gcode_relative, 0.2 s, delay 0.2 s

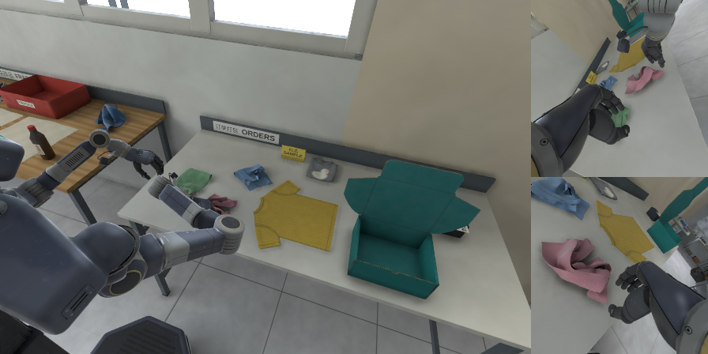R 478 -170 69, 2 -3 -100, 50 -87 4, 40, tips 15 19 124, 21 75 125, 4 74 125, -12 75 122, -28 77 109. L 540 90 160, 8 -19 -98, -41 89 -21, 31, tips 15 -24 124, 21 -70 125, 4 -69 125, -13 -70 122, -28 -72 109. Base. Camera -116 -610 923, 71 23 -66, 33 -94 4

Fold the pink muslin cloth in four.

T1 G91 G1 X0.5 Y0.7 Z-14.0 A0.5 B0.2 C-1.9 S40.6
T2 G91 G1 X0.0 Y0.0 Z0.0 A0.0 B0.0 C0.0 S30.8
